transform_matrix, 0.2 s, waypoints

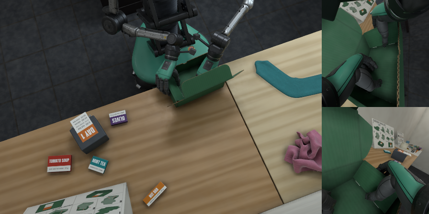R 542 -164 838, 50 -1 -87, 49 -82 29, 56, tips 17 0 124, 21 74 126, 4 67 125, -12 68 122, -28 69 109. L 532 -12 818, -1 0 -100, -63 78 1, 36, tips 15 -21 124, 21 -72 125, 4 -73 125, -12 -73 121, -27 -75 109. Base. Camera 1093 -338 2180, -34 7 -94, 34 94 -5
right matrix: 0.718 0.486 0.499 0.542 0.567 -0.823 -0.014 -0.164 0.404 0.293 -0.867 0.838; gripper: 0.056; thumb: 0.017 0.000 0.124; index: 0.021 0.074 0.126; middle: 0.004 0.067 0.125; ring: -0.012 0.068 0.122; little: -0.028 0.069 0.109
left matrix: -0.780 -0.625 -0.010 0.532 -0.625 0.780 0.004 -0.012 0.006 0.009 -1.000 0.818; gripper: 0.036; thumb: 0.015 -0.021 0.124; index: 0.021 -0.072 0.125; middle: 0.004 -0.073 0.125; ring: -0.012 -0.073 0.121; little: -0.027 -0.075 0.109
base: 0.000 0.000 0.000

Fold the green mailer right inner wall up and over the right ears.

right matrix: 0.717 0.488 0.498 0.544 0.569 -0.822 -0.014 -0.165 0.402 0.293 -0.867 0.837; gripper: 0.053; thumb: 0.015 0.000 0.124; index: 0.021 0.072 0.126; middle: 0.004 0.062 0.125; ring: -0.012 0.063 0.122; little: -0.028 0.064 0.109
left matrix: -0.778 -0.628 -0.025 0.530 -0.629 0.778 0.017 -0.009 0.009 0.029 -1.000 0.810; gripper: 0.037; index: 0.021 -0.074 0.125; middle: 0.004 -0.072 0.125; ring: -0.012 -0.074 0.121; little: -0.028 -0.075 0.110
